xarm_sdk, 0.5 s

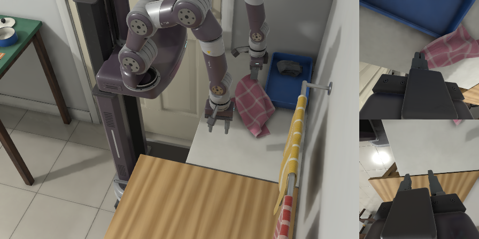R 347 -221 943, 1 0 -100, 100 8 1, 46. L 425 132 897, 0 0 -100, 17 -99 0, 2. Base. Camera 504 -1157 2070, -20 63 -75, 96 26 -4
right.set_servo_cartesian([346.7, -221.5, 943.0, 179.7, 0.2, 94.5])
right.set_gripper_position(417)
left.set_servo_cartesian([424.5, 132.3, 896.8, -180.0, -0.3, 9.6])
left.set_gripper_position(16)
base.move(0.0, 0.0, 0.0)

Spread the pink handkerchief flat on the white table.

right.set_servo_cartesian([346.4, -216.7, 942.6, 179.7, 0.2, 94.5])
left.set_servo_cartesian([426.5, 133.8, 896.7, -180.0, -0.2, 10.3])
left.set_gripper_position(0)
base.move(0.0, 0.1, 0.0)
